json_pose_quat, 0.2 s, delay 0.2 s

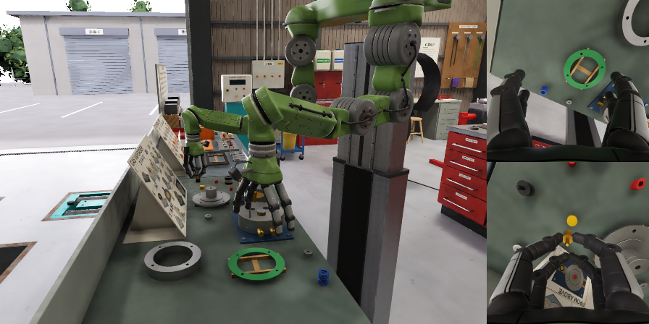R 430 -456 76, 1 -1 -100, -40 92 -1, 11, tips 18 -13 146, 18 14 146, -18 6 146, -18 -5 146. L 537 238 184, 0 -1 -100, 15 -99 0, 126, tips 18 74 147, 18 -74 147, -18 -74 147, -18 74 147. Base. Camera 923 827 519, -48 -83 -28, -87 50 -1
{"right": {"position": [0.430, -0.456, 0.076], "rotation": [0.003, -0.205, 0.979, -0.005], "gripper": 0.011, "thumb": [0.018, -0.013, 0.146], "index": [0.018, 0.014, 0.146], "middle": [-0.018, 0.006, 0.146], "ring": [-0.018, -0.005, 0.146]}, "left": {"position": [0.537, 0.238, 0.184], "rotation": [0.003, 0.997, 0.073, -0.001], "gripper": 0.126, "thumb": [0.018, 0.074, 0.147], "index": [0.018, -0.074, 0.147], "middle": [-0.018, -0.074, 0.147], "ring": [-0.018, 0.074, 0.147]}, "base": [0.000, 0.000, 0.000]}

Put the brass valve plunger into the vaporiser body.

{"right": {"position": [0.427, -0.353, 0.099], "rotation": [0.002, -0.132, 0.991, 0.000], "gripper": 0.000, "thumb": [0.018, -0.005, 0.143], "index": [0.018, 0.002, 0.141], "middle": [-0.018, -0.005, 0.140], "ring": [-0.018, 0.007, 0.140]}}
